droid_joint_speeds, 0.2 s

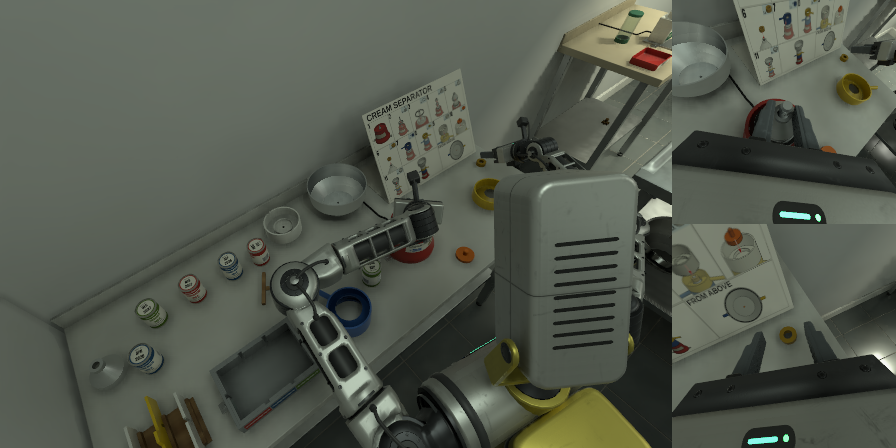R joints 62 64 -53 62 -105 43 -1, 630 -546 77, 78 -7 -63, -9 -100 0, 55. L joints 103 12 -92 102 -126 61 68, 494 -123 185, 65 -47 -60, -59 -81 0, 25. Torso joints 295. Base. Camera 22 306 873, 58 -24 -78, -45 -89 -6

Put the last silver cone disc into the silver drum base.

[0.00, 0.00, 0.00, 0.00, 0.00, 0.00, 0.00, 0.50, -0.08, 0.00, -0.05, 0.02, -0.12, -0.02, 0.06, 1.00, 0.000, 0.000, 0.000, 0.00]
